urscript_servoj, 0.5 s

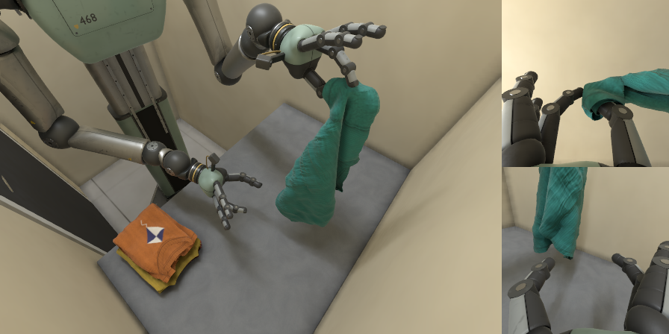R joints -5 9 -40 95 16 -3 76, 561 41 196, 91 41 -10, 42 -85 31, 90, tips 0 -58 145, 23 103 129, 0 49 147, -23 103 129. L joints 12 7 -6 130 -5 -51 12, 650 184 541, 99 -13 -1, -1 0 -100, 0, tips 0 8 146, 23 -78 145, 0 -9 149, -23 -78 145. Torso joints 906. Base. Camera 808 -147 785, -44 36 -82, 65 76 -2
servoj([-0.0841, 0.1488, -0.7063, 1.6604, 0.2861, -0.0441, 1.3288]) # right
rq_move(74) # right
set_thumb([0.000, -0.058, 0.145]) # right
set_index([0.023, 0.103, 0.129]) # right
set_middle([0.000, 0.049, 0.147]) # right
set_ring([-0.023, 0.103, 0.129]) # right
servoj([0.2032, 0.1293, -0.1026, 2.2688, -0.0879, -0.8910, 0.2144]) # left
rq_move(255) # left
set_thumb([0.000, 0.008, 0.146]) # left
set_index([0.023, -0.078, 0.145]) # left
set_middle([0.000, -0.009, 0.149]) # left
set_ring([-0.023, -0.078, 0.145]) # left
set_torso([0.906])
set_base([0.000, 0.000, 0.0000])

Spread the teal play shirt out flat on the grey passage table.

servoj([-0.0640, 0.1220, -0.8024, 1.5639, 0.4548, 0.1390, 1.0716]) # right
rq_move(138) # right
set_thumb([0.000, -0.043, 0.145]) # right
set_middle([0.000, 0.032, 0.147]) # right
set_ring([-0.023, 0.102, 0.129]) # right
servoj([0.2376, 0.1107, -0.1343, 2.2662, -0.0625, -0.9104, 0.1860]) # left
set_thumb([0.000, -0.010, 0.137]) # left
set_middle([0.000, 0.020, 0.133]) # left
